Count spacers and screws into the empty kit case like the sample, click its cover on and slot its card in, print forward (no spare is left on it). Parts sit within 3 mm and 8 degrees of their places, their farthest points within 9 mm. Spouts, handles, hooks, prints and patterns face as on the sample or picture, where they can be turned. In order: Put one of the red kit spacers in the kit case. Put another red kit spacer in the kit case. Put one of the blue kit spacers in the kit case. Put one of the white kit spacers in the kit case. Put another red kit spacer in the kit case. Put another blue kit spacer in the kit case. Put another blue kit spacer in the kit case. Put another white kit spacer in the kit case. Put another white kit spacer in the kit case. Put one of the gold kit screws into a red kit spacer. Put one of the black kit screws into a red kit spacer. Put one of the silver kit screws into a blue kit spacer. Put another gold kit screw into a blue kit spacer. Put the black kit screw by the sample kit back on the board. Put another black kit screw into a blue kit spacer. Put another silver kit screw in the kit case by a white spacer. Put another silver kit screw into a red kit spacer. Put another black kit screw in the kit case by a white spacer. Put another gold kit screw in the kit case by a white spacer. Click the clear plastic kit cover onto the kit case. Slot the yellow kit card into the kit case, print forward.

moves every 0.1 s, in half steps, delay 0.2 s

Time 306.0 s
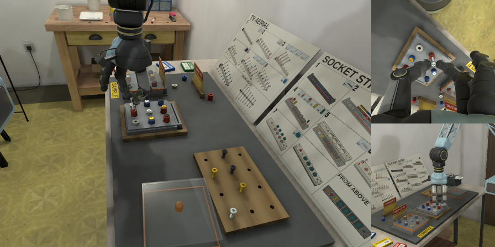C538 R469591395496600503422495563009t500484675i530595676m500516678r470595677e475435316

hold
hold
R501508498
R502516497
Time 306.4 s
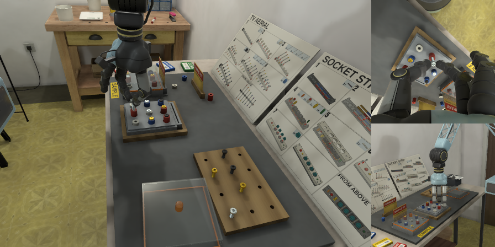C538 R469591396497600503422495563009t500484675i530595676m500516678r470595677e475435317

R501520498
R501520498t500505498m500491496
R500520500t500502500m500497499
R500516500t500499500m500501500
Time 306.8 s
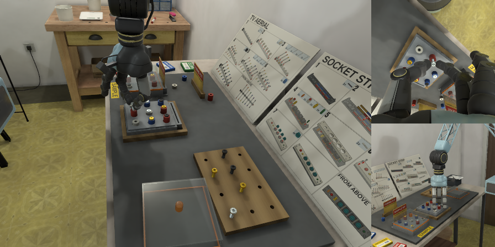C538 R469595395496600503422495563009t500484675i530595676m500516678r470595677e477437319

R500512500
R500508500m500501500
Rt500499500
Rt500497500m500503500
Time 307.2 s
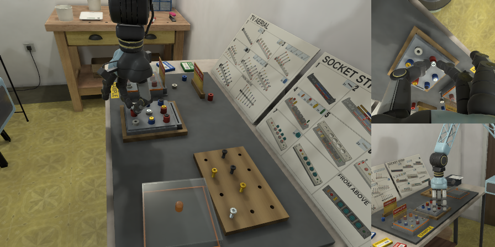C538 R469598395496600504422495563013t500482676i530595676m500518678r470595677e478438321

Rt500493500i500510495m500505500r500510495
Rt500493500i500519489m500504500r500517491
Rt500495500i500520488r500519489
R499496497t500498500i500518488r500516489
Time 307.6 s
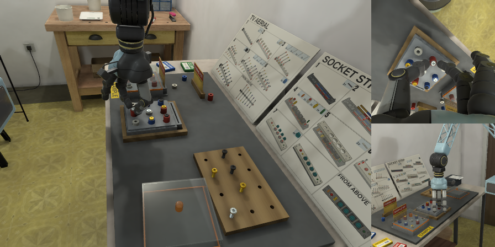C538 R469598395497600504422495563021t500477676i530604672m500522678r470603673e478438321

R499484497i500511492r500512490
R507472495i500508494r500510492
R534472478r500507494
R562480457i500503497
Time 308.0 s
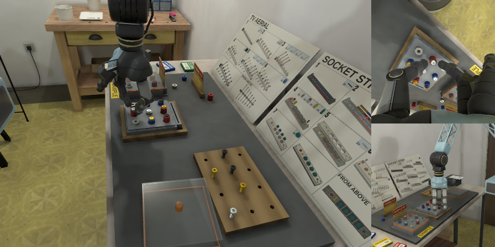C538 R469595395497600504422495563024t500475676i530622660m500522678r470620660e477436319

R581488443
R589492438r500501499e528510426
R589496438
R590500436
